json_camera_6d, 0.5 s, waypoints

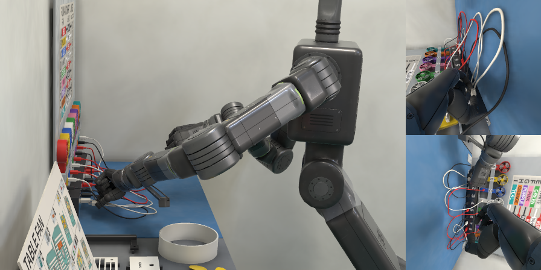R -86 64 1749, -51 46 73, -78 10 -61, 13, tips 17 27 107, 17 67 108, 6 43 75, -10 40 66, -21 39 59. L -292 189 1605, -80 60 7, 9 24 -97, 4, tips 17 -34 105, 18 -62 108, 7 -45 62, -10 -44 56, -22 -42 51. Base. Camera 601, 6 -97 -23
{"right": {"position": [-0.086, 0.064, 1.749], "rotation": [0.349, 0.885, -0.309, -0.785, 0.096, -0.613], "gripper": 0.013, "thumb": [0.017, 0.027, 0.107], "index": [0.017, 0.067, 0.108], "middle": [0.006, 0.043, 0.075], "ring": [-0.010, 0.040, 0.066], "little": [-0.021, 0.039, 0.059]}, "left": {"position": [-0.292, 0.189, 1.605], "rotation": [0.594, 0.768, 0.239, 0.086, 0.235, -0.968], "gripper": 0.004, "thumb": [0.017, -0.034, 0.105], "index": [0.018, -0.062, 0.108], "middle": [0.007, -0.045, 0.062], "ring": [-0.010, -0.044, 0.056], "little": [-0.022, -0.042, 0.051]}, "base": [0.000, 0.000, 0.000]}

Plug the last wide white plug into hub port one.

{"right": {"position": [-0.086, 0.065, 1.749], "rotation": [0.353, 0.882, -0.312, -0.787, 0.099, -0.609], "gripper": 0.014, "thumb": [0.018, 0.027, 0.107], "index": [0.017, 0.068, 0.108], "middle": [0.006, 0.044, 0.075], "ring": [-0.010, 0.040, 0.064], "little": [-0.021, 0.039, 0.059]}, "left": {"position": [-0.306, 0.196, 1.605], "rotation": [0.593, 0.769, 0.240, 0.086, 0.236, -0.968], "gripper": 0.000, "thumb": [0.018, -0.044, 0.101], "index": [0.020, -0.051, 0.102], "middle": [0.007, -0.045, 0.063], "ring": [-0.010, -0.044, 0.056], "little": [-0.022, -0.042, 0.051]}, "base": [0.000, 0.000, -0.001]}
